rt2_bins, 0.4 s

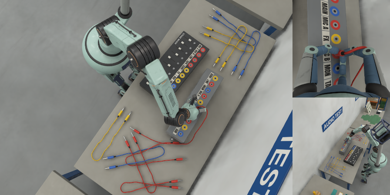R 574 -63 966, 37 60 -71, 88 -46 7, 7, tips 0 -14 132, 7 9 130, -4 8 131. Base. Camera 433 -377 2143, -11 17 -98, 84 54 0

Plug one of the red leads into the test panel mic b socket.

0 126 126 136 128 128 128 235 128 106 141 151 142 146 104 142 147 128 128 128
